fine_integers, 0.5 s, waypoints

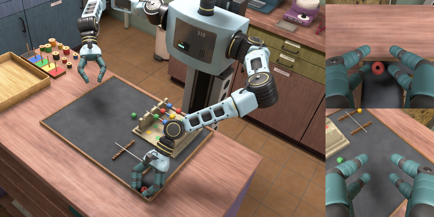R 488 -213 160, 50 61 -62, 77 -64 0, 33, tips 19 -25 131, 19 24 131, -19 24 131, -19 -24 131. L 682 208 37, 71 0 -71, 0 -100 0, 29, tips 19 23 131, 19 -22 131, -19 -22 131, -19 22 131. Base. Camera 1174 576 949, -62 -41 -67, -61 79 8
48774,-21263,16013,-22943,-10664,-11165,3286,1863,-2463,13126,1857,2443,13078,-1857,2368,13074,-1857,-2438,13117,68186,20786,3709,-29029,-9,-11979,2874,1855,2277,13093,1857,-2217,13143,-1857,-2221,13099,-1857,2221,13107,0,0,0

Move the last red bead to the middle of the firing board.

48788,-21274,16004,-22950,-10643,-11147,3261,1863,-2468,13123,1857,2452,13073,-1857,2401,13082,-1857,-2414,13093,68185,20779,3673,-29031,-12,-11978,1650,1855,1681,13093,1857,-1617,13143,-1857,-1591,13050,-1857,1605,13060,3,-3,0
